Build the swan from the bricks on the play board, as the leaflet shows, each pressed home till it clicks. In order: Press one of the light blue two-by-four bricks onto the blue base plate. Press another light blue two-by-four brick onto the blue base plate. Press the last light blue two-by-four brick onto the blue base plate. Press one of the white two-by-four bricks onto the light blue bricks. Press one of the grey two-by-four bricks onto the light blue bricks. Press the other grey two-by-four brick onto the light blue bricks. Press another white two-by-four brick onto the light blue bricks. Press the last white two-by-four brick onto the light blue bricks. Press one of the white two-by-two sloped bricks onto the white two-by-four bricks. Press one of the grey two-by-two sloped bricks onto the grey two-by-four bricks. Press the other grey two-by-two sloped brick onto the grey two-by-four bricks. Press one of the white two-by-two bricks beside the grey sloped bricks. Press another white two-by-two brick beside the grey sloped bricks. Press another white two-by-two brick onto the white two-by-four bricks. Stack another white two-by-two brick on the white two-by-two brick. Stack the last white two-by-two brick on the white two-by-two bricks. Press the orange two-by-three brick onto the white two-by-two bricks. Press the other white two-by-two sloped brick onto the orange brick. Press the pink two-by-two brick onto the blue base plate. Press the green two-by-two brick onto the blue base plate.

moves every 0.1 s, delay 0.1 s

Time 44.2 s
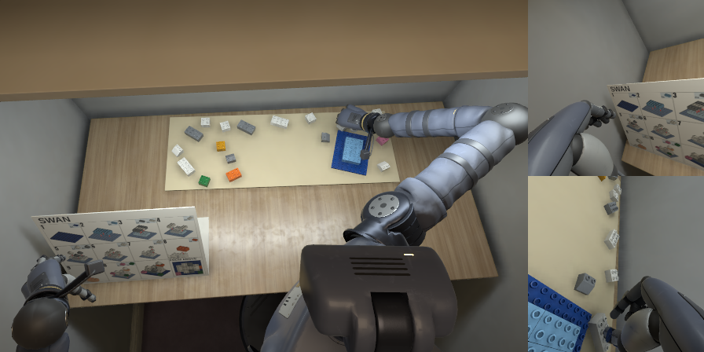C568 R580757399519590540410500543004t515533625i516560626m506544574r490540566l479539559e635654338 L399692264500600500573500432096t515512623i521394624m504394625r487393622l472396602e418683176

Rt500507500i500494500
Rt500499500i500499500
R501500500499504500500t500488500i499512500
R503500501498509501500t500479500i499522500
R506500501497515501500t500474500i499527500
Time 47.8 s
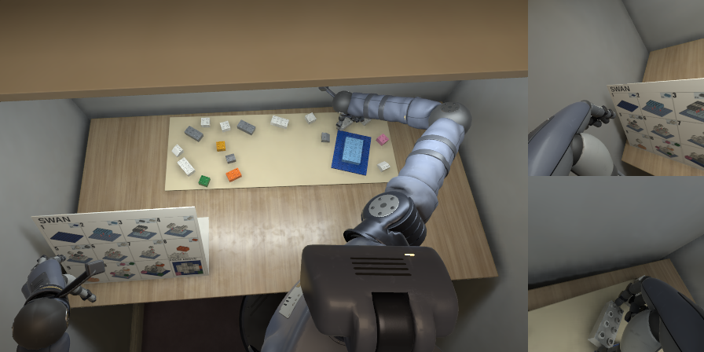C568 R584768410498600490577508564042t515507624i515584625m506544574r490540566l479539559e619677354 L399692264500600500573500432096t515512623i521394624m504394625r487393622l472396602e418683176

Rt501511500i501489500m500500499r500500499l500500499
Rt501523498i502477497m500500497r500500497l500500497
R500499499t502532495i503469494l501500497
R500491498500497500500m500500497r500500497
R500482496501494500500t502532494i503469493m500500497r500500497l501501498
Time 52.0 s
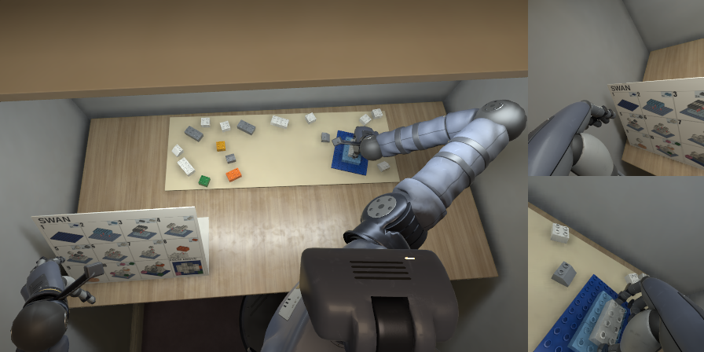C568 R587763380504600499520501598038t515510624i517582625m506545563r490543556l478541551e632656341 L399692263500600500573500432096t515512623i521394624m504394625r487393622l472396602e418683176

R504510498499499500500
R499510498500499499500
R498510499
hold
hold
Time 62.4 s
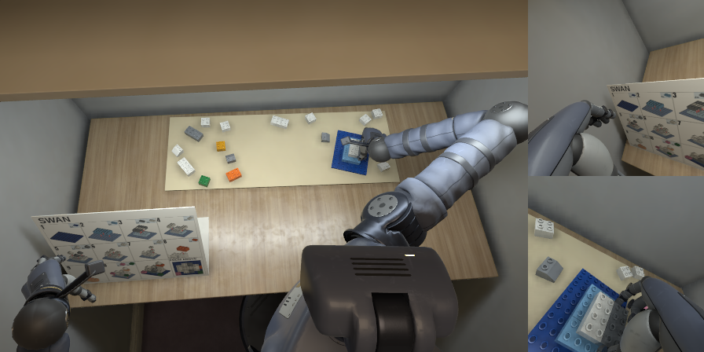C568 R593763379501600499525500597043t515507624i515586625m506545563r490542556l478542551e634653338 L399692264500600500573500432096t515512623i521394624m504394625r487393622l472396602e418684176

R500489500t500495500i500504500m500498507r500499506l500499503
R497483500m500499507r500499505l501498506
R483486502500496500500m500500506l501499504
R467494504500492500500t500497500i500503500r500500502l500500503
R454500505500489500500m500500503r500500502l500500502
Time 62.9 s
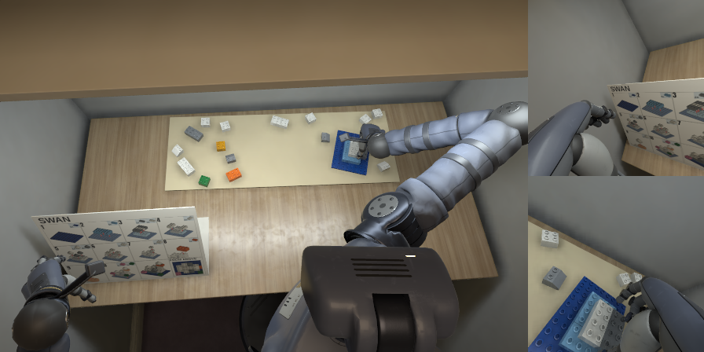C568 R588758380501600499522500598050t515502625i515591625m506543572r490540562l479539557e635650336 L399692263500600500573500432096t515512623i521394624m504394625r487393622l472396602e418683176

R448501507500488500500t500498500r500500502
R445500507500487501500r500500502
R445499506500487501500r500500502l501500501
R445499506501487500500
R445500507501487500500
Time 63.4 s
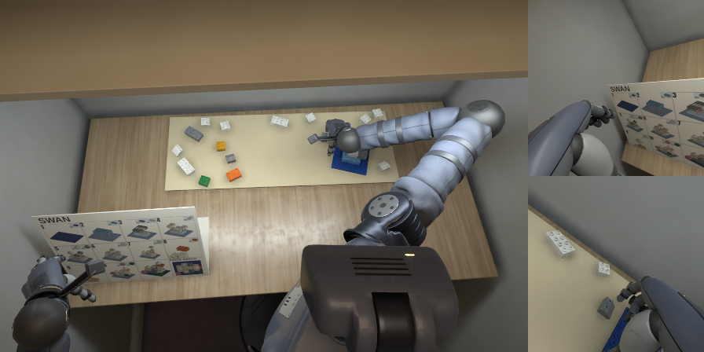C568 R560758384501600499498501600054t515499625i515594625m506543574r490540565l479539559e628664347 L399692264500600500573500432096t515512623i521394624m504394625r487393622l472396602e418683176

R445500507500487500500
R446500506500487500500
R446500506500487501500
R445500506500487501500e466523516
R445500507500487500500e463521515
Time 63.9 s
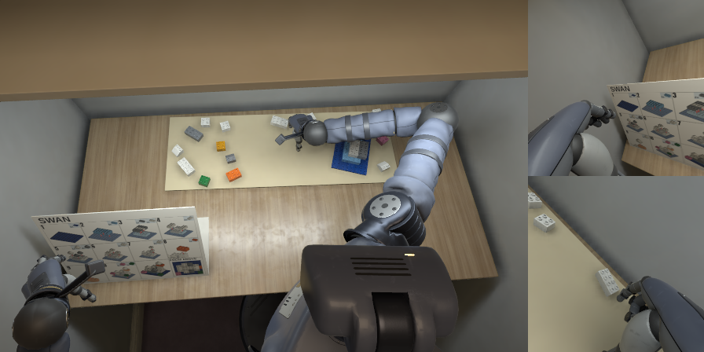C568 R530758388500600499474501597054t515499625i515594625m506543574r490540566l479539560e614681357 L399692264500600500573500432096t515512623i521394624m504394625r487393622l472396602e418683176

R445499507501487500500
R446500506500488501500
R446500506500488501500
R446500506501487501500
R445499507501487501500
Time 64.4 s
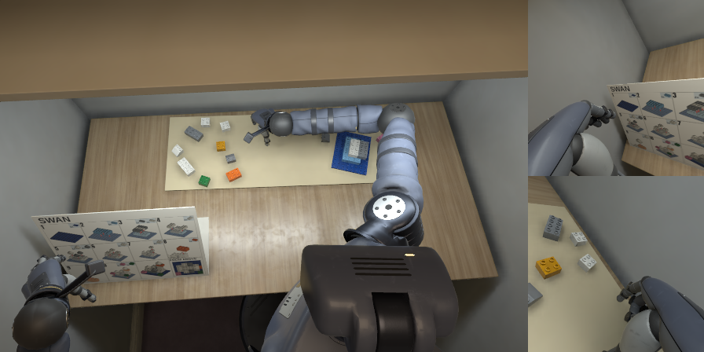C568 R500758393501600499451501587054t515499625i515594625m506543574r490540566l479539560e593692364 L399692264500600500573500432096t515512623i521394624m504394625r487393622l472396602e418683176

R445499507500487500500e455507504
R445500506500487500500e453504502
R446500506501487501500e453503499
R446500506501487501500
R446500507500488501500
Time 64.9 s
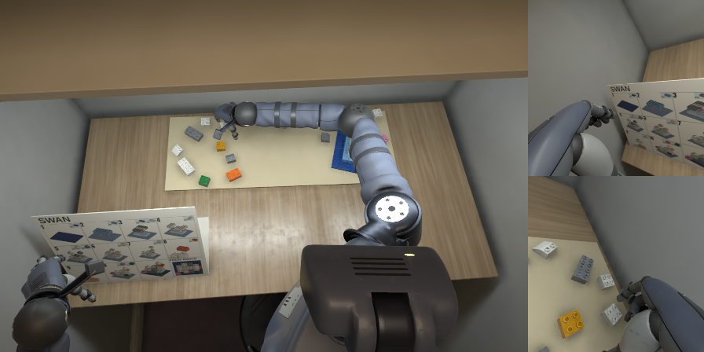C568 R469758397501600500431500573054t515499625i515594625m506543574r490540566l479539560e568696366 L399692264500600500573500432096t515512623i521394624m504394625r487393622l472396602e418683176

R447500506500488501500
R453502506501489501500
R461504505501491500500
R473507504500493500500
R484509502500495501500
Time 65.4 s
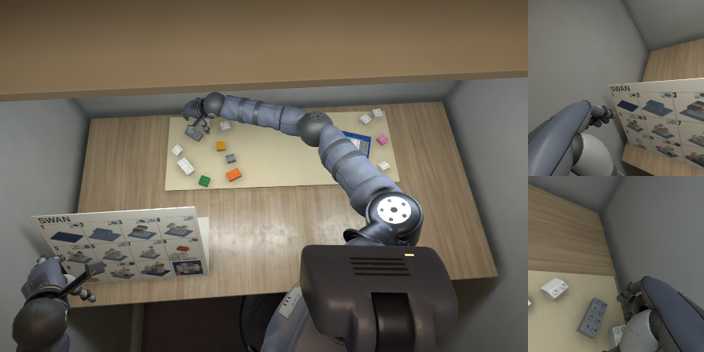C568 R444759400501600500418501557054t515499625i515594625m506543574r490540566l479539560e540696360 L399692264500600500573500432096t515512623i521394624m504394625r487393622l472396602e418683176

R494507502
R499503501
hold
hold
R501507499
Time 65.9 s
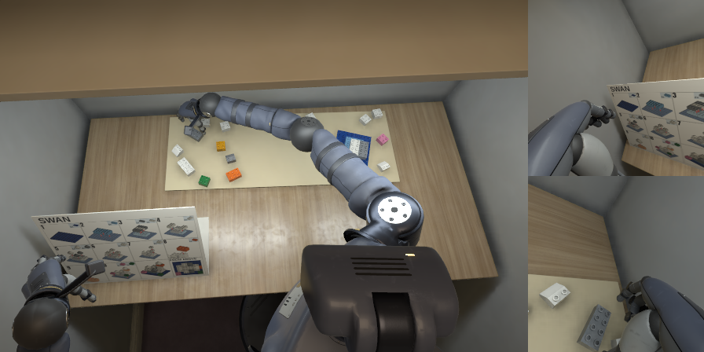C568 R441761401500600500416500554054t515499625i515594625m506543574r490540566l479539560e533697356 L399692264500600500573500432096t515512623i521394624m504394625r487393622l472396602e418683176

R502514498t500503500i500495500
R502517499t500504500
R501515500t500504500i500495500
R500511500t500504500i500494500
R500507499t500504500i500494500
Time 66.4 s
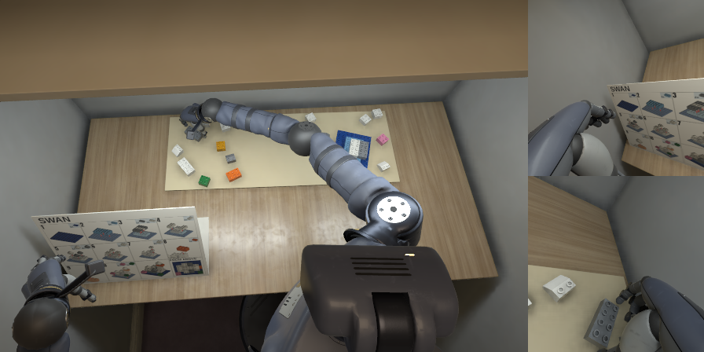C568 R442768401500600500416500554047t515503625i515588625m506543574r490540566l479539560e532700354 L399692264500600500573500432096t515512623i521394624m504394625r487393622l472396602e418683176

R500504500t500504500i500494500
Rt500504500i500495500
Rt500499500i500499500
Rt501511500i501489500m500500499r500500499l500500499
R501499500t501523498i502478497m500500497r500500497l500500497
R501491500500501500500t502531496i503470494
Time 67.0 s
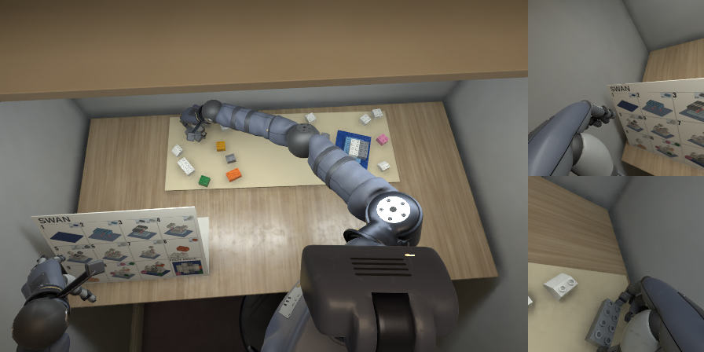C568 R442769401500600500416500555040t515507625i515581625m506543574r490540565l479539559e531701353 L399692264500600500573500432096t515512623i521394624m504394625r487393622l472396602e418683176

R502482500500503500500m500500497r500500497l501500497
R510474499500506500500t502532495i504469493m500500497r500500497e520488517
R519471497500508500500m500500497l501501498
R533474496500510500500t502532494m500500497r500500497l500500498
R544480495500512500500
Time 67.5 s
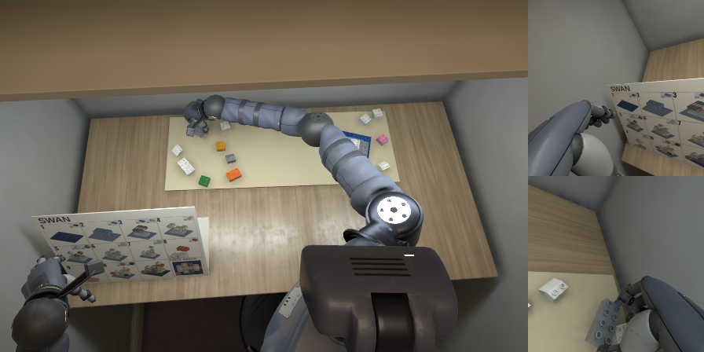C568 R448758400500600500422499563038t514509625i516581626m506543569r490540561l479540555e541696360 L399692264500600500573500432096t515512623i521394624m504394625r487393622l472396602e418683176

R551488495499513500500m500500497r500501497l500500498
R552494495499513499500
R552498495499512499500t504531495m500500497l500501498e546496507
R552500494500512499500e544493505
R552501494500513499500m500501498r500501499l500501499
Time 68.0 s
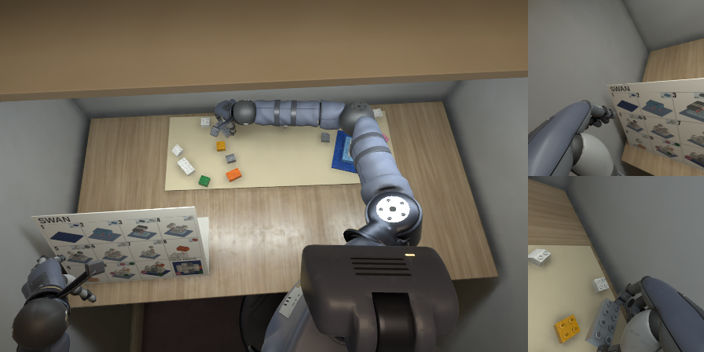C568 R475753396500600500439499579038t515509624i517581626m506543564r490541557l479540552e568694366 L399692264500600500573500432096t515512623i521394624m504394625r487393622l472396602e418683176

R553501494499513500500
R553500495499512500500
R553501494499512499500m500501500r499501499l500501499
R551501494499513499500
R551501495500513499500
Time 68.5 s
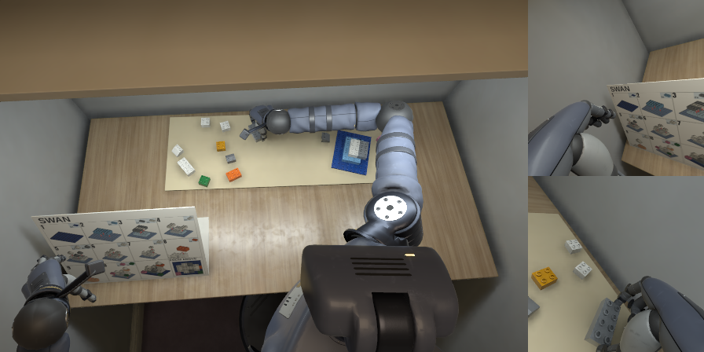C568 R503753392500600500460500592039t516509625i517581626m506545563r490542556l478542551e591691365 L399692264500600500573500432096t515512623i521394624m504394625r487393622l472396602e418683176

R552500495500512499500
R552500494499512500500
R552500494500513500500
R551500495500513500500
R551500495499512499500
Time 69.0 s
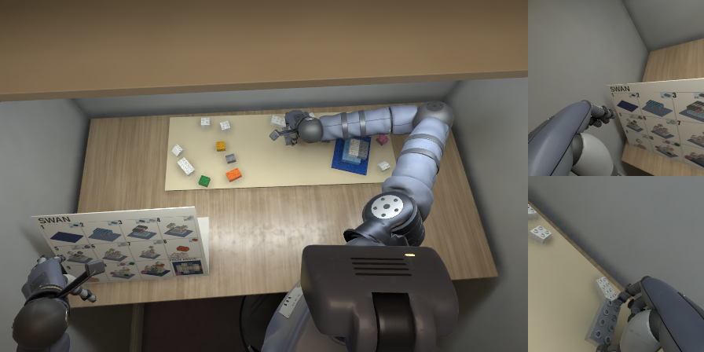C568 R532753388499600501483499599039t516509625i517581626m506545563r490542556l478542551e612682358 L399692264500600500573500432096t515512623i521394624m504394625r487393622l472396602e418684176

R552500494499512499500
R552500494500512500500
R551500494500513500500
R551500494500513499500
R550500495500512499500e520475479
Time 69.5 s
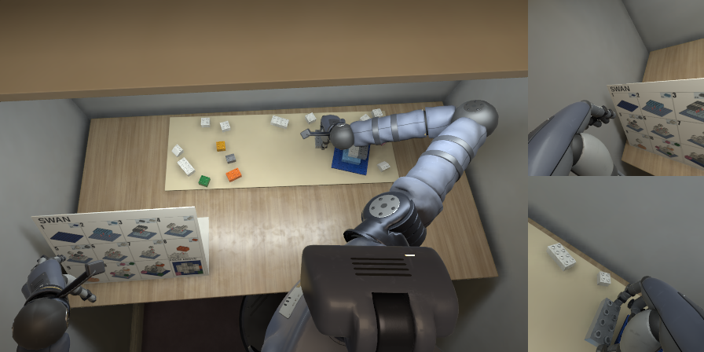C568 R560753385500600500507500600039t516509625i517581626m506545563r490542556l478542551e627667348 L399692264500600500573500432096t515512623i521394624m504394625r487393622l472396602e418684176

R545501495499511500500e516479480
R538503496500509500500
R527506497500507499500
R516507498500505500500
R508505500
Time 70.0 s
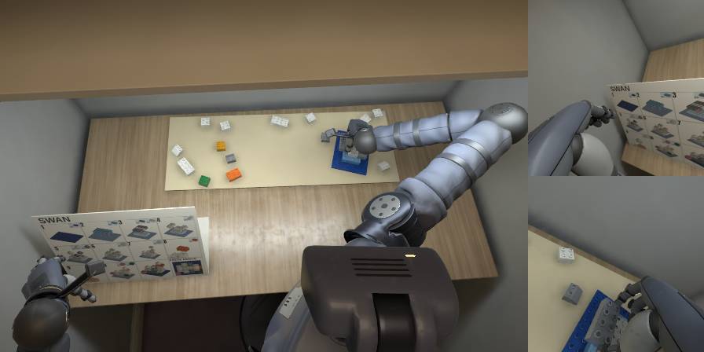C568 R580755382500600500524500597039t516509625i517581626m506545563r490542556l478542551e634656339 L399692263500600500573500432096t515512623i521394624m504394625r487393622l472396602e418684176

Rt504532494r500501500
hold
hold
R500500501
R501502502500501500500
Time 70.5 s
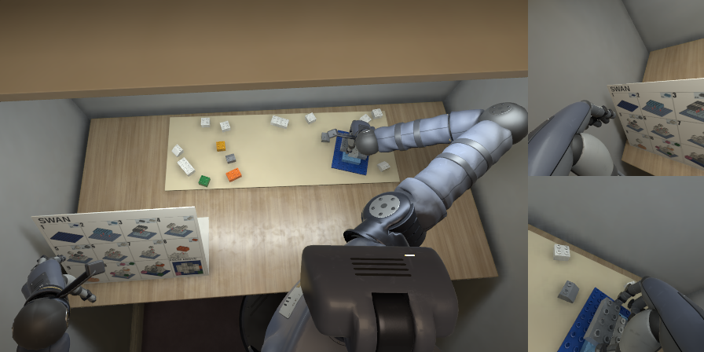C568 R581756382500600500525500597039t518509625i516581626m506545563r490543556l478542550e634655339 L399692264500600500573500432096t515512623i521394624m504394625r487393622l472396602e418684176

R502507501
R501512500
R500512500t501531495
R501510500
R501507500
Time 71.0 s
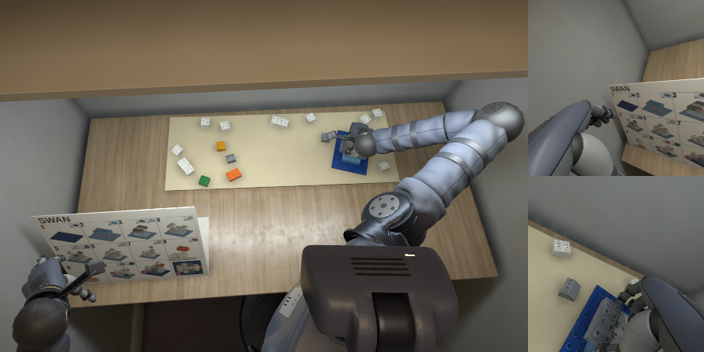C568 R582761382500600500526500597039t518509625i516581626m506545563r490543556l478542550e633658341 L399692264500600500573500432096t515512623i521394624m504394625r487393622l472396602e418684176

R500505500
R500505499
R501505499
R502508499499500500500
R503511499498500500500
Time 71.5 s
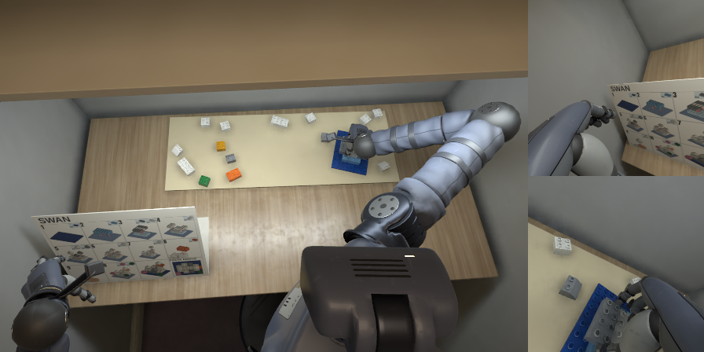C568 R582762382500600501526499597039t517509624i516581626m506545563r490543556l478542550e632659342 L399692263500600500573500432096t515512623i521394624m504394625r487393622l472396602e418684176

R503511498
hold
R502507499
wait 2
R501504499
R500502500500500499500t501524497i500476496
R500500500t500508500i500492500
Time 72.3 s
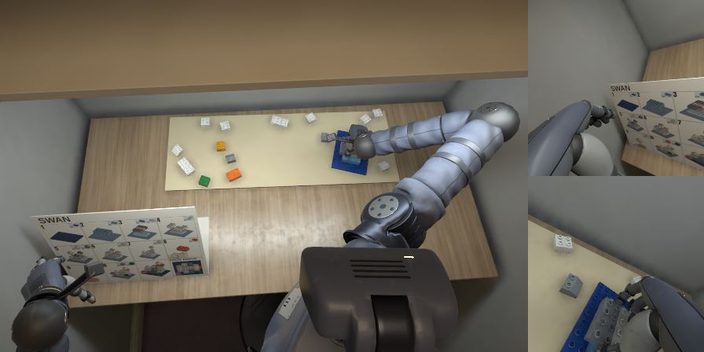C568 R582763382500600500525500597039t516509625i517581626m506545563r490543556l478542550e632659342 L399692263500600500573500432096t515512623i521394624m504394625r487393622l472396602e418684176

R500499500t500499500i500501500
R500499500t501498500i501502500
Rt501497500i501503500
Rt500497500i500503500
R500497500t499495500i499507500m500499505r500498503l500498504
R500490500t499497500m500500506r500497504l500499503
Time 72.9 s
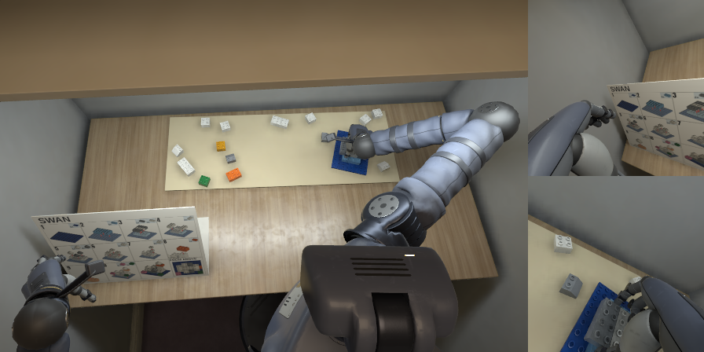C568 R582763382500600500525500597045t517505625i517585626m506545563r490543556l478542550e632659342 L399692264500600500573500432096t515512623i521394624m504394625r487393622l472396602e418684177

R497483499t499499500m500500506r500499504l501498505
R484486497500497501500i499501500m500500506r500500503l501499503
R470494495500494502500t499498500i499503500m500499505r500500502
R457499494500492502500r500500502l500500502
R449500493501491502500r500500502
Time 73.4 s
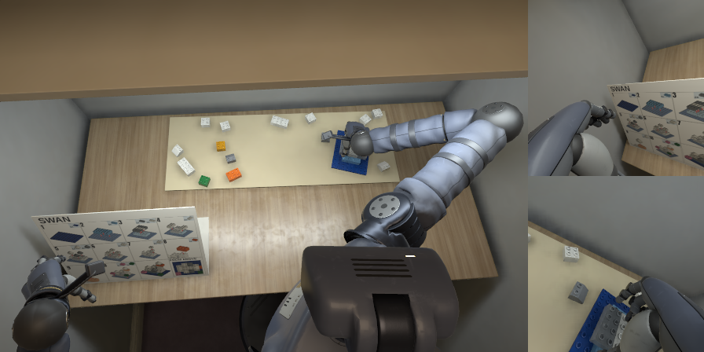C568 R575757381499600500521500598051t515501625i515592626m506544573r490541561l478539556e632659342 L399692263500600500573500432096t515512623i521394624m504394625r487393622l472396602e418684177

R447501492501490503500r500500502l500500502
R447500492500490503500r500500502
R448500492500490503500r500500502l501500502
R448500492500490503500
R447500493500490503500r500499501
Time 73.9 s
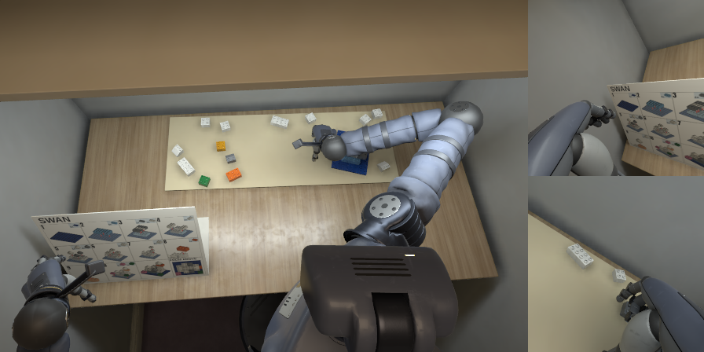C568 R546757378494600500503500600054t515500625i515593626m506544574r490541565l478539559e622674353 L399692264500600500573500432096t515512623i521394624m504394625r487393622l472396602e418684176

R448500493500490502500
R448500492500490502500e465521515
R448500492500491503500e464519513
R447500493500490503500
R448500492499490503500
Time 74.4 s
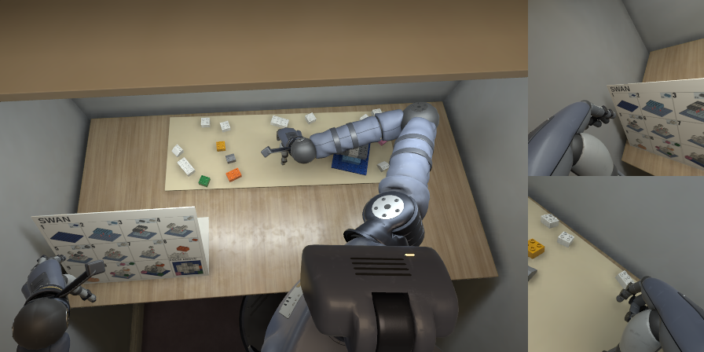C568 R517757374490599499485500599054t515500625i515593626m506544574r490540566l479539560e604687361 L399692264500600500573500432096t515512623i521394624m504394625r487393622l472396602e418683176

R448500492499490503500
R448500493499490503500
R447499493499490503500
R447500492499491503500e460509502
R448500492499491503500
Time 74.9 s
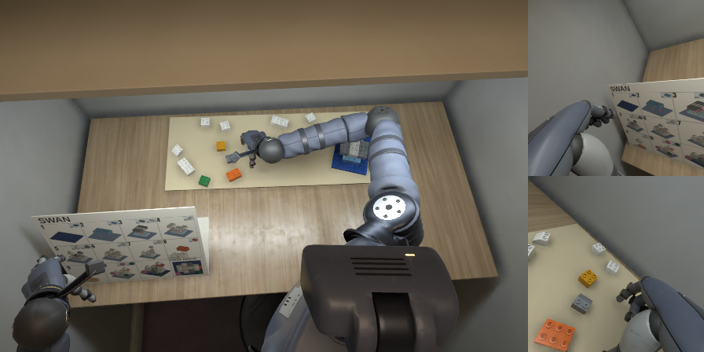C568 R488757371486599494466501594054t515500625i515593626m506544574r490540566l479539560e583697364 L399692264500600500573500432096t515512623i521394624m504394625r487393622l472396602e418683176

R448500493499490503500
R448500493499490503500
R448499493499490503500
R448499493499490503500e458501493
R449501493499491502500
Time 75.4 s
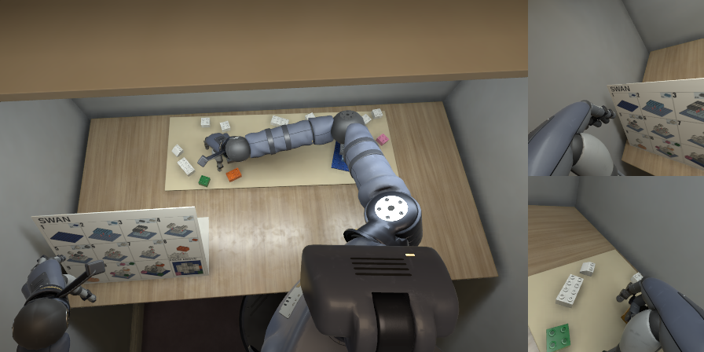C568 R459758367483598489449501586054t515500625i515593626m506544574r490540566l479539560e560701363 L399692264500600500573500432096t515512623i521394624m504394625r487393622l472396602e418683176

R454502494499492502500
R462504495499493502500
R475507496500495502500
R486509498500497502500
R494507500500498501500
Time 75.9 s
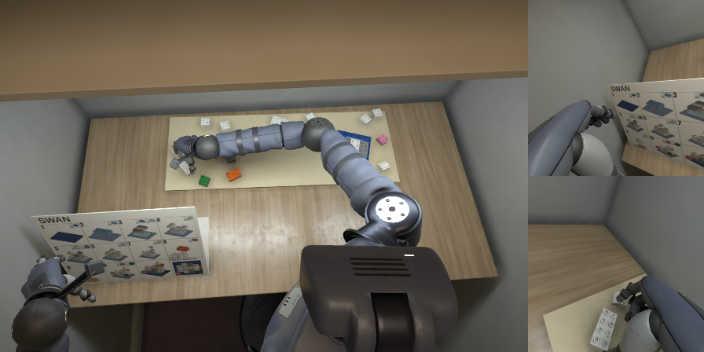C568 R436759364482597485437500578054t515500625i515593626m506544574r490540566l479539560e541702358 L399692264500600500573500432096t515512623i521394624m504394625r487393622l472396602e418683176

hold
hold
R501500500
hold
hold
R502507500
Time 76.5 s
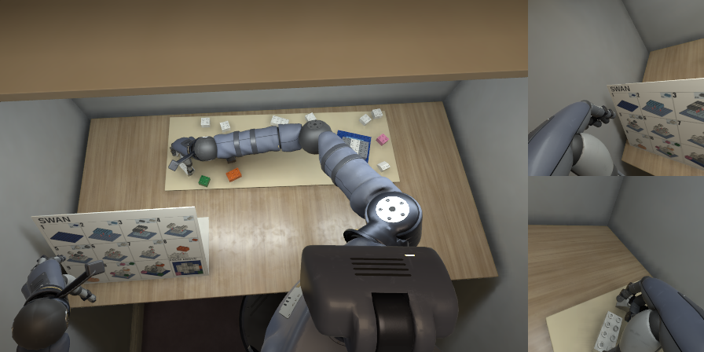C568 R435761364481597484436500577054t515500625i515593626m506544574r490540566l479539560e540702357 L399692264500600500573500432096t515512623i521394624m504394625r487393622l472396602e418683176

R503515499t500503500i500497500
R502517499t500504500
R500514500t500504500i500497500
R500511500t500504500i500497500
R500508500t500504500i500497500e498500499
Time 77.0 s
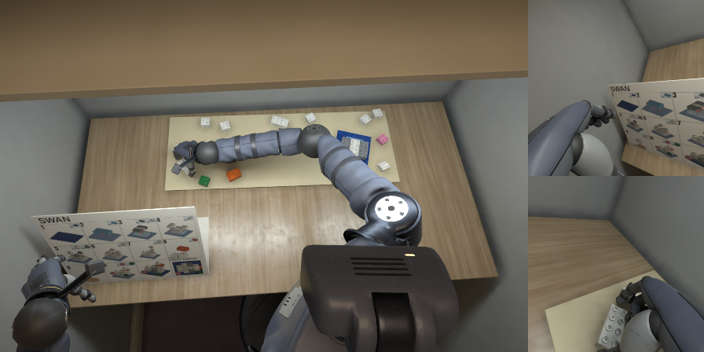C568 R435768364481597484436500577048t515504625i515590626m506544574r490540566l479539560e540705355 L399692264500600500573500432096t515512623i521394624m504394625r487393622l472396602e418683176

R500504500t500504500i500497500
Rt500504500i500497500
Rt500504500i500497500
Ri500496500
R501498500t500499500i500501500
R501491500t501510500i501490500m500500499r500500499l500500499
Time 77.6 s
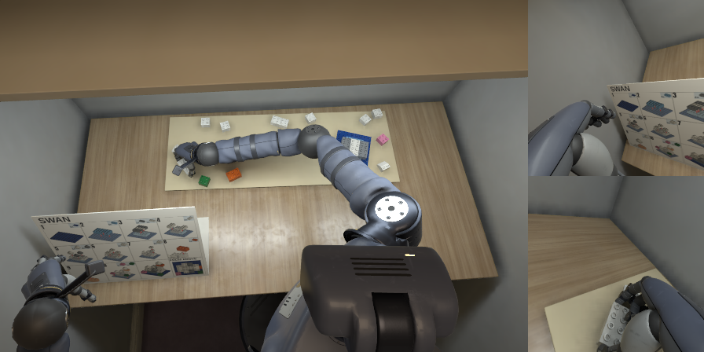C568 R435770364481597484436500577041t515509625i515586626m506544574r490540566l479539560e540705355 L399692264500600500573500432096t515512623i521394624m504394625r487393622l472396602e418683176

R501481501499499500500t502522498i502479498m500500497r500500497l500500497
R505470501499497500500t502530495i502470495
R511463502500496500500i502471495m500500497r500500497l501501497
R520459504500496500500t502531494i503469494m500500497r500500497
R531461507500495500500m500500497l501501498e532478520
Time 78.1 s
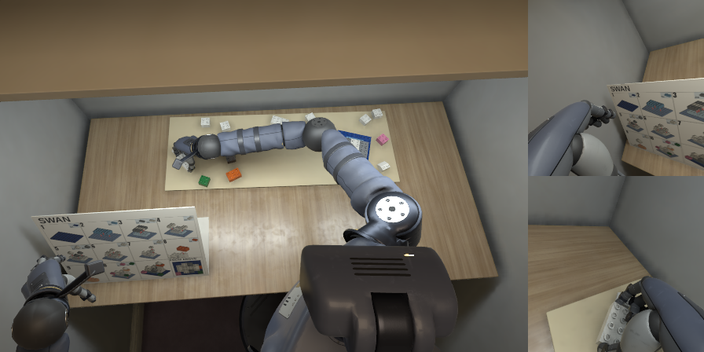C568 R438758365481597483433500574037t515511625i514584626m506544571r490540562l479540556e544701359 L399692264500600500573500432096t515512623i521394624m504394625r487393622l472396602e418683176

R540466509500494500500m500500497r500500497l500500498
R547474509500494499500
R551481510499494499500m500500497r500501497l500500498
R552486511499494500500
R553491511500494500500m500500497l500501498
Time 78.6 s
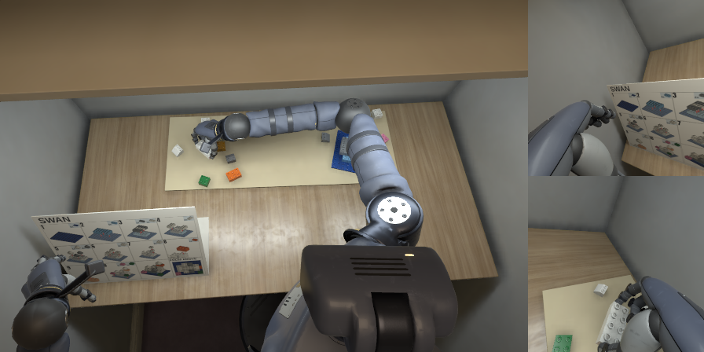C568 R460741368483597482426500567037t515512625i515584626m506544566r490540558l479540553e567691367 L399692264500600500573500432096t515512623i521394624m504394625r487393622l472396602e418684176

R554495510500495500500
R554498510499495499500m500501498r500501499e553482495
R554499511499494499500
R553499511500494500500
R553500511500494500500r499501499l500501499
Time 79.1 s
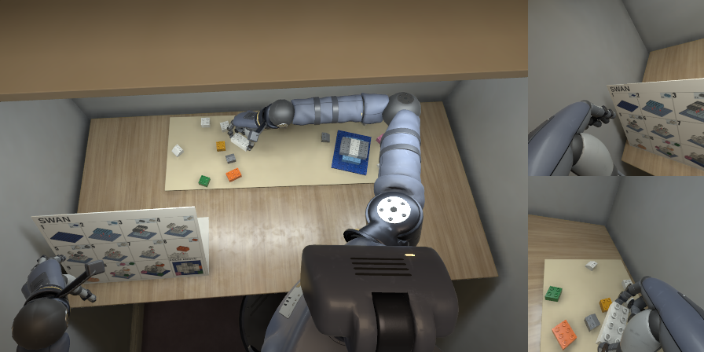C568 R489738374486597480419500559037t515512625i515584626m506545563r490541557l478541551e596682365 L399692264500600500573500432096t515512623i521394624m504394625r487393622l472396602e418683176

R553500511499494500500
R554500511499495500500
R554500510500495499500
R553500510500494499500
R553500510500494500500
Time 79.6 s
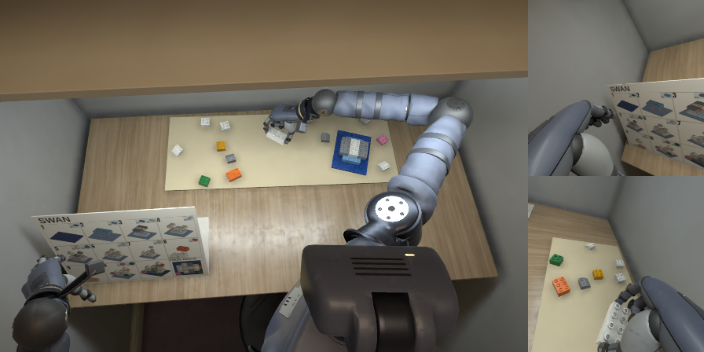C568 R519738379487597479414500551038t515512625i515584626m506545562r490542556l478542551e620672354 L399692264500600500573500432096t515512623i521394624m504394625r487393622l472396602e418684176

R553500511500494500500
R553500511500494500500
R553500510499494500500
R553501510499494500500e517493480
R553501510500494500500e515496481
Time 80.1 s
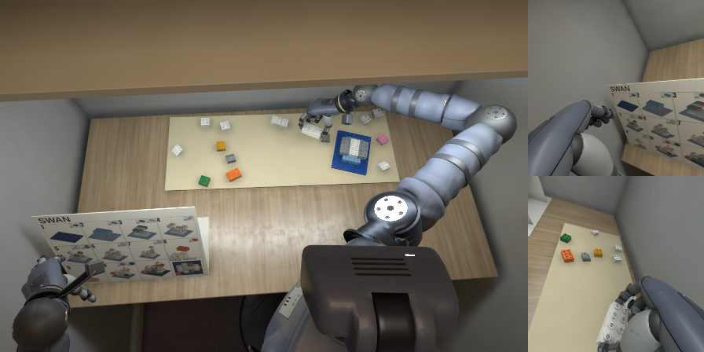C568 R548738384490597477409500542038t515512625i515584626m506545562r490542556l478542551e633662341 L399692264500600500573500432096t515512623i521394624m504394625r487393622l472396602e418684176

R553503511500494500500e513498483
R553507510500494499500
R551514510500494499500
R548520510500494500500
R536525508500495500500
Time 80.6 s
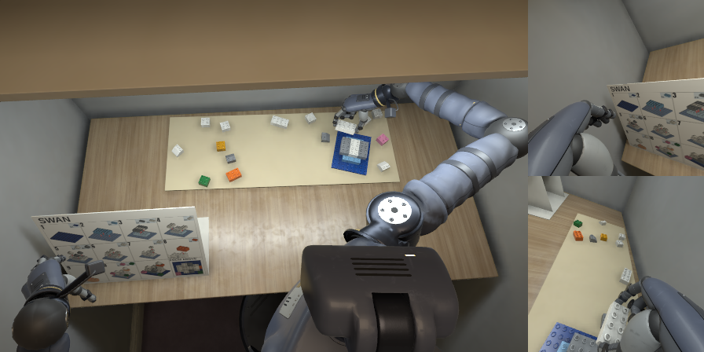C568 R578742388492597476405500532038t515512625i515584626m506545562r490542556l478542551e639661333 L399692264500600500573500432096t515512623i521394624m504394625r487393622l472396602e418683176

R524528505500496499500
R513526502500497499500
R505520501500498500500
R501511500
hold
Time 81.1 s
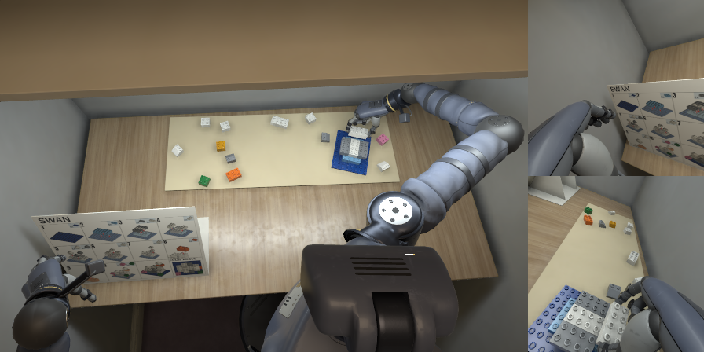C568 R590755391493597476403500525038t515512625i515584626m506545562r490542556l478542551e636665337 L399692264500600500573500432096t515512623i521394624m504394625r487393622l472396602e418683176

hold
hold
R501500500504499498500
R501502500508499497500
R501508500
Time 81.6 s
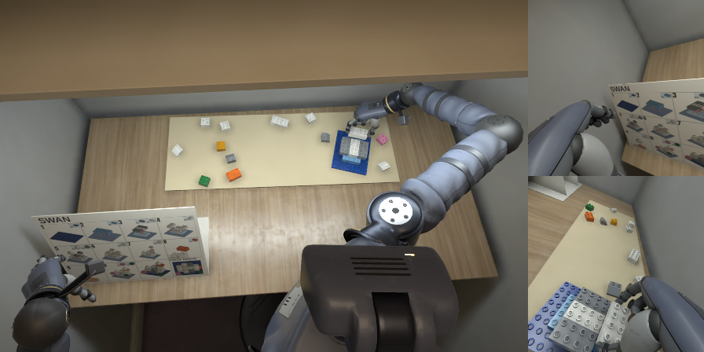C568 R590756391495598480403501524038t515512625i515584626m506545562r490542556l478542551e637665337 L399692264500600500573500432096t515512623i521394624m504394625r487393622l472396602e418683176

R500512499502500500500
R500513500
R500510500
R500507500
R500505499
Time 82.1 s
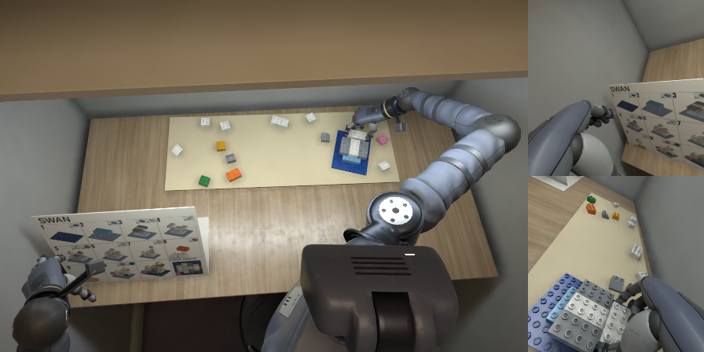C568 R590762391496598483403500524038t515512625i515584626m506545562r490542556l478542551e636666338 L399692264500600500573500432096t515512623i521394624m504394625r487393622l472396602e418683176

R499504500
R499505500
R500508499
R500511498499500499500
R501511498
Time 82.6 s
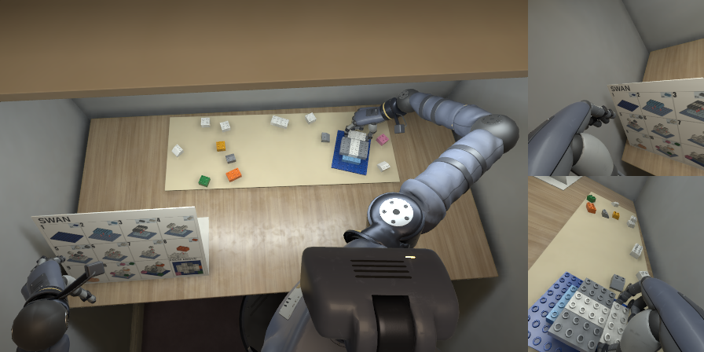C568 R590763391496599483403500525038t515511625i515583625m506545562r490542556l478542551e635666339 L399692263500600500573500432096t515512623i521394624m504394625r487393622l472396602e418683176

hold
hold
R501505499
R501500500
R501498501
R500496500
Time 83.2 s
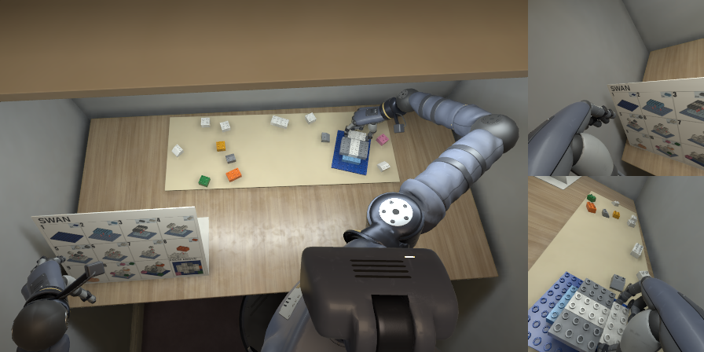C568 R590762391496598483403501525038t515511625i515583625m506545562r490542556l478542551e635666339 L399692263500600500573500432096t515512623i521394624m504394625r487393622l472396602e418684176

R500495499
R500495499
hold
hold
hold
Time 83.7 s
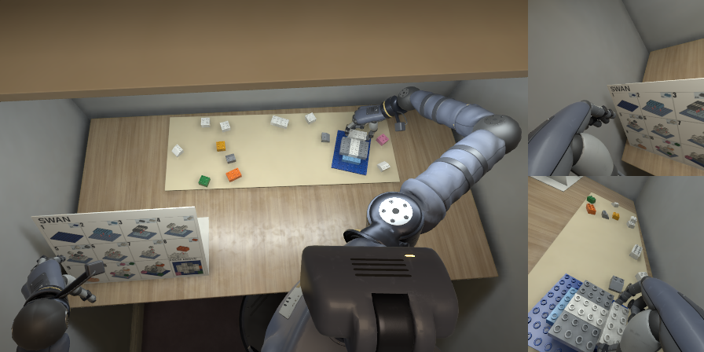C568 R590761391497598482403501525038t515510625i515583625m506545562r490542556l478542551e636665338 L399692263500600500573500432096t515512623i521394624m504394625r487393622l472396602e418683176

R499500500
R498501500
R498502500
R500503500
R500504500
